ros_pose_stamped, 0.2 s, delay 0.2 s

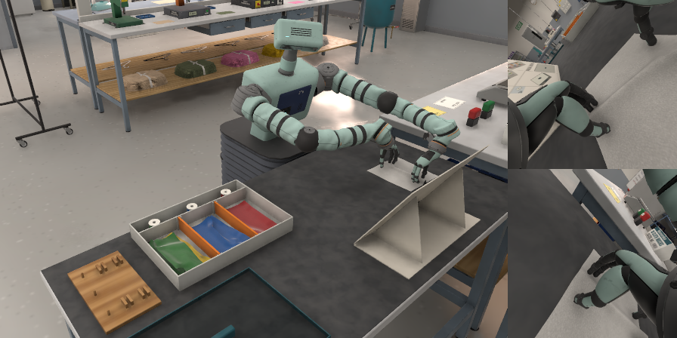R 520 162 12, 0 1 -100, 7 100 1, 44, tips 14 10 105, 18 63 105, 3 69 105. L 670 151 13, 0 -1 -100, 6 100 -1, 35, tips 14 -12 105, 18 -62 106, 3 -57 105. Base. Camera 1323 -1231 856, -66 56 -50, 65 76 0
right_pose: {position: {x: 0.5204, y: 0.1623, z: 0.0125}, orientation: {x: 0.033, y: 0.999, z: 0.005, w: 0.002}}
right_gripper: {position: 0.0439}
right_thumb: {thumb_x: 0.0136, thumb_y: 0.0096, thumb_z: 0.1045}
right_index: {index_x: 0.0176, index_y: 0.0630, index_z: 0.1052}
right_middle: {middle_x: 0.0031, middle_y: 0.0691, middle_z: 0.1055}
left_pose: {position: {x: 0.6701, y: 0.1510, z: 0.0129}, orientation: {x: -0.032, y: -0.999, z: 0.004, w: 0.001}}
left_gripper: {position: 0.0352}
left_thumb: {thumb_x: 0.0138, thumb_y: -0.0120, thumb_z: 0.1051}
left_index: {index_x: 0.0176, index_y: -0.0621, index_z: 0.1062}
left_middle: {middle_x: 0.0034, middle_y: -0.0575, middle_z: 0.1054}
base: {forward: 0.0000, left: 0.0000, turn_left: 0.000}

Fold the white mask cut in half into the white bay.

right_pose: {position: {x: 0.5208, y: 0.1611, z: 0.0086}, orientation: {x: 0.032, y: 0.999, z: 0.001, w: 0.001}}
right_gripper: {position: 0.0191}
right_thumb: {thumb_x: 0.0146, thumb_y: 0.0188, thumb_z: 0.1050}
right_index: {index_x: 0.0176, index_y: 0.0577, index_z: 0.1051}
right_middle: {middle_x: 0.0031, middle_y: 0.0574, middle_z: 0.1055}
left_pose: {position: {x: 0.6701, y: 0.1505, z: 0.0084}, orientation: {x: -0.032, y: -0.999, z: 0.005, w: 0.002}}
left_gripper: {position: 0.0196}
left_thumb: {thumb_x: 0.0151, thumb_y: -0.0180, thumb_z: 0.1047}
left_index: {index_x: 0.0175, index_y: -0.0581, index_z: 0.1057}
left_middle: {middle_x: 0.0033, middle_y: -0.0574, middle_z: 0.1055}
